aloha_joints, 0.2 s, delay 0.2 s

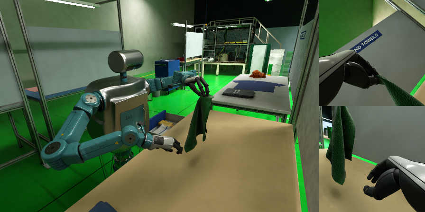R joints 60 56 -52 118 64 -40 47, 527 -120 981, 7 62 -79, 92 26 28, 18, tips 16 32 123, 21 65 125, 4 66 125. L joints 112 46 -83 126 27 -63 79, 566 80 1197, 70 -26 -67, -63 23 -74, 1, tips 15 -39 125, 21 -54 127, 3 -55 128. Torso joints 253. Base. Camera 893 -675 1435, -58 74 -34, 79 61 -3
[1.962, 0.800, -1.440, 2.206, 0.464, -1.105, 1.372, 0.01, 0.015, -0.039, 0.125, 0.021, -0.054, 0.127, 0.003, -0.055, 0.128, 1.050, 0.986, -0.911, 2.064, 1.125, -0.695, 0.829, 0.19, 0.016, 0.032, 0.123, 0.021, 0.065, 0.125, 0.004, 0.066, 0.125, 0.253, 0.000, 0.000, 0.000]

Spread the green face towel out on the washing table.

[1.961, 0.800, -1.440, 2.207, 0.463, -1.104, 1.372, 0.00, 0.020, -0.079, 0.103, 0.018, -0.025, 0.111, 0.005, -0.037, 0.117, 1.016, 0.875, -0.877, 1.939, 1.205, -0.625, 0.940, 0.28, 0.015, 0.026, 0.124, 0.021, 0.068, 0.126, 0.004, 0.068, 0.125, 0.253, 0.000, 0.000, 0.000]
